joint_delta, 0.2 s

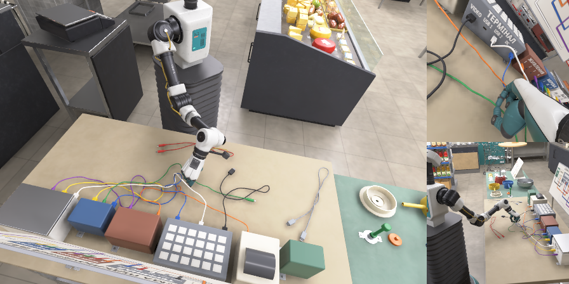R joints 35 6 67 -31 -85 55, 561 -380 13, -12 -7 -99, 47 -88 0, 0, tips 18 37 107, 19 50 107, 7 45 63, -10 43 56, -22 42 51. Torso joints 328. Base. Camera 1004 -691 910, -48 45 -75, 62 78 7

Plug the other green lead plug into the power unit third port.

R452516574510465488500t500507497i501495497m500500500r500500500l500500500 B500500500
